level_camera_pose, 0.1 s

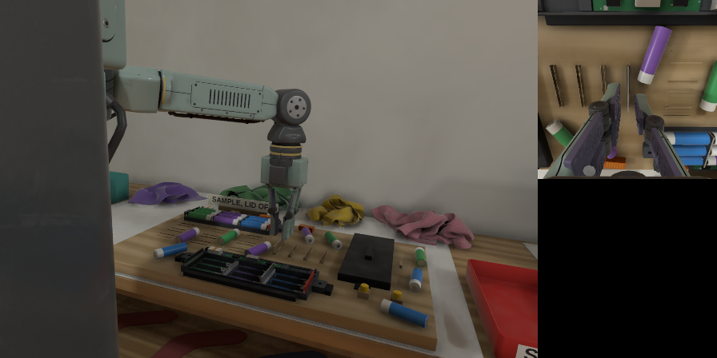R 39 248 720, 0 100 0, -94 0 35, 16. Base. Camera 316, 1 20 98, 100 -5 0
R510562430500600500406500535016 B500500500

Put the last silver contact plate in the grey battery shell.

R509565430500600500406500535016
